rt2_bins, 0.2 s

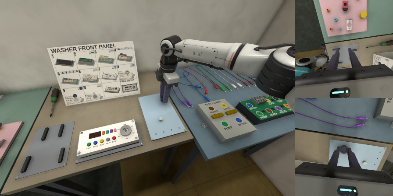R 574 -63 34, 0 0 -100, -95 -31 0, 31. L 300 468 147, 0 0 -100, 95 31 0, 38. Base. Camera 152 3 449, 71 3 -70, 4 -100 0

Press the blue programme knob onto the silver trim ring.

0 123 133 150 128 128 128 252 128 128 128 128 128 128 179 128 128 128
